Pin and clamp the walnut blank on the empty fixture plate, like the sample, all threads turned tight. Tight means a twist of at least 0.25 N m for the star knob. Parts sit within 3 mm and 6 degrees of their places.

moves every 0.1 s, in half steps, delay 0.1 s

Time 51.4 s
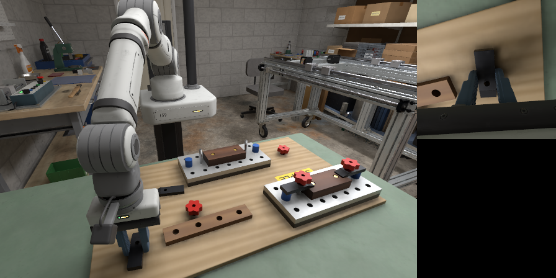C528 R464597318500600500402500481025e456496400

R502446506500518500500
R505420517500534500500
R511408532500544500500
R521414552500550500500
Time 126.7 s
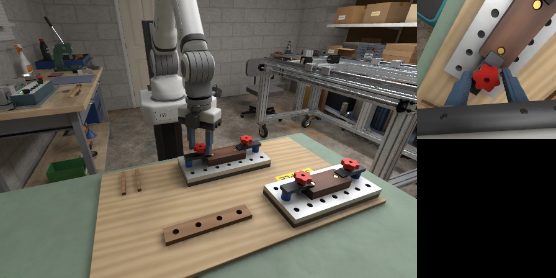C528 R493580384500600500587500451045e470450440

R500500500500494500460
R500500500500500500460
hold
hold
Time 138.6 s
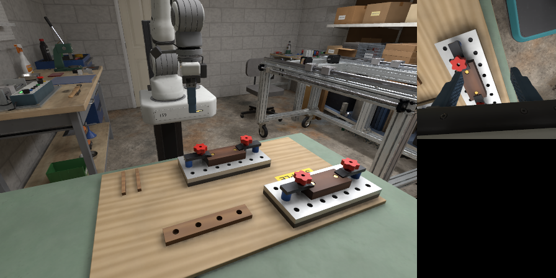C528 R486552401500600500488500599069e460435468

hold
hold
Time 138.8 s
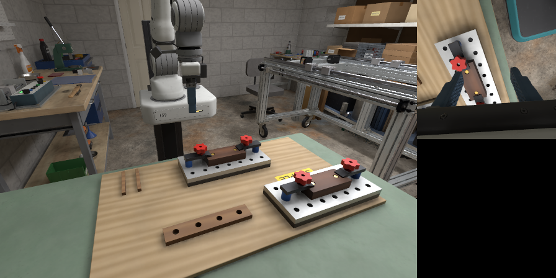C528 R486552401500600500488500599069e460435468

hold
R500500500
done
